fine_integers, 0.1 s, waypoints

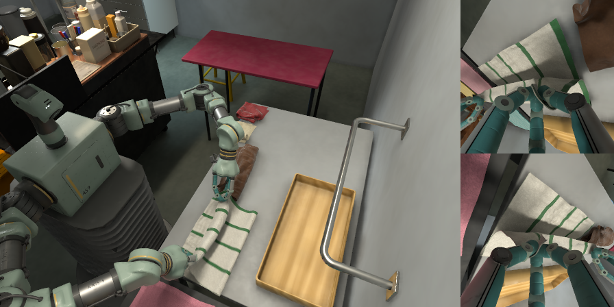R 528 -92 871, 7 52 -85, -4 85 52, 0, tips 0 -7 148, 1 8 146, -8 4 148. L 527 162 871, 7 -52 -85, 4 85 -52, 0, tips 0 9 148, 5 -6 149, -5 -4 148. Base. Camera 844 -380 1769, -31 61 -73, 91 41 -4
52775,-9185,87124,-360,29474,8295,0,0,-662,14767,121,767,14565,-845,361,14786,52713,16188,87098,250,29477,-8320,0,0,927,14817,544,-556,14905,-485,-358,14760,0,0,0

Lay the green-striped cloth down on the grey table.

51072,-9145,85973,-325,29607,8004,748,0,860,13963,-1145,-673,13494,1141,-710,13481,51023,16117,86034,256,29597,-7959,1166,0,-828,13861,-1550,915,13416,1342,707,13434,9,21,-2
